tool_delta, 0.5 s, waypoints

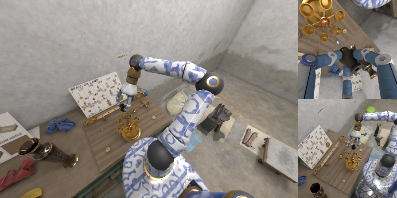R -140 461 351, -34 85 -40, -55 -52 -65, 24, tips 0 -19 144, 18 10 145, -18 10 145. Base. Camera 826, 0 75 66, 100 0 0

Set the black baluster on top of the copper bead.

R501449577490500500485t500527483i465481472m536480471
